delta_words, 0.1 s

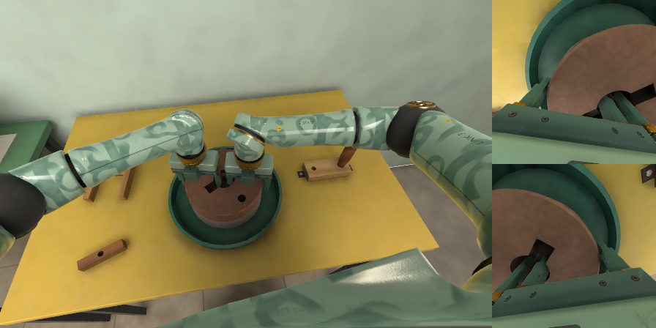R 8 548 311, 1 100 0, 100 -1 -7, 85. L -124 547 322, 1 100 -1, 100 -1 -9, 85. Base. Head -15 55. Camera 1404, 0 82 57, 100 0 0

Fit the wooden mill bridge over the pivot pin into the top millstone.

R right 1 up 15 near 1 tipaway 0 open 3 L left 2 up 13 near 1 tipaway 0 open 3 B500500500
